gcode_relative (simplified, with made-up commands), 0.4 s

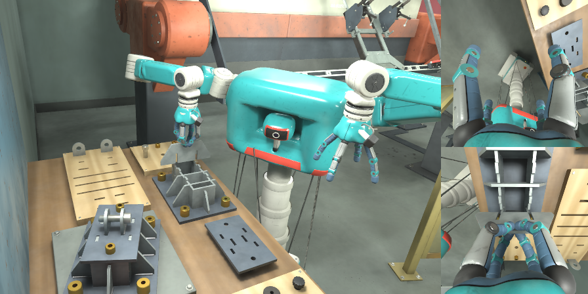R 366 -209 141, 0 0 -100, 22 -98 0, 5, tips 0 -9 123, 9 0 122, 0 10 123, -10 0 123. L 420 287 242, 0 0 -100, 98 -22 0, 126, tips 0 73 123, 73 0 123, 0 -73 123, -73 0 123. Base. Camera 1209 378 616, -79 -43 -43, -51 86 7

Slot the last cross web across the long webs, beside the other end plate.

T1 G91 G1 X0.9 Y-0.8 Z-14.3 A-0.7 B0.3 C0.0 S0.0
T1 M100 (thumb) 0.0 -1.0 0.7
T1 M100 (middle) -1.0 0.0 -0.2
